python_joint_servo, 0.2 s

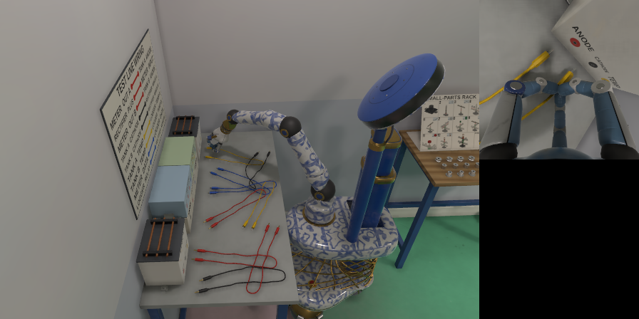R joints 29 27 -11 82 23 44 27, 585 -340 35, 50 -15 -85, 15 -95 26, 1, tips 0 -10 133, 6 3 130, -6 6 134. Torso joints 289. Base. Camera 423 1134 1134, 1 -78 -63, -100 1 -3
arm.servo_j([0.511, 0.466, -0.193, 1.423, 0.393, 0.774, 0.472])
arm.gripper.move(0.001)
arm.move_thumb(0.000, -0.010, 0.133)
arm.move_index(0.006, 0.003, 0.130)
arm.move_middle(-0.006, 0.006, 0.134)
torso.move(0.289)
base.move(0.000, 0.000, 0.000)

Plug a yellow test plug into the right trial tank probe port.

arm.servo_j([0.512, 0.466, -0.192, 1.421, 0.393, 0.776, 0.471])
arm.gripper.move(0.000)
arm.move_thumb(0.000, -0.004, 0.129)
arm.move_index(0.003, 0.001, 0.128)
arm.move_middle(0.002, -0.001, 0.126)
